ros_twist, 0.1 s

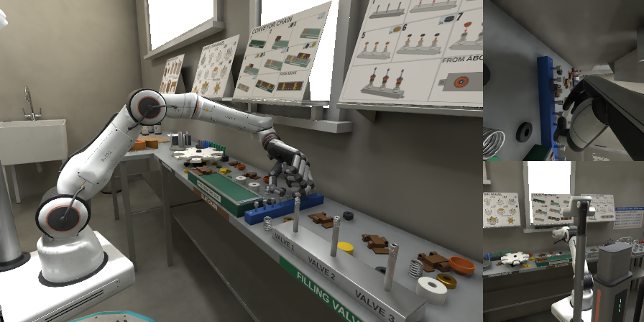R 550 -396 55, -65 -27 -71, 30 -95 9, 8, tips 25 45 154, 25 88 156, 9 62 105, -14 57 94, -30 56 85. Base. Camera -106 -788 364, 72 64 -25, 67 -75 1

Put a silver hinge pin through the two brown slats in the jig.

twist: {linear: {x: 0.001, y: -0.002, z: -0.011}, angular: {x: 0.00, y: 0.00, z: 0.00}}
gripper: {position: 0.009}
thumb: {thumb_x: 0.000, thumb_y: 0.000, thumb_z: 0.000}
index: {index_x: 0.000, index_y: 0.000, index_z: 0.000}
middle: {middle_x: 0.000, middle_y: 0.000, middle_z: 0.000}
ring: {ring_x: 0.000, ring_y: 0.000, ring_z: 0.000}
little: {little_x: 0.000, little_y: 0.000, little_z: 0.000}
cmd_vel: {linear: {x: 0.000, y: 0.000}, angular: {z: 0.00}}
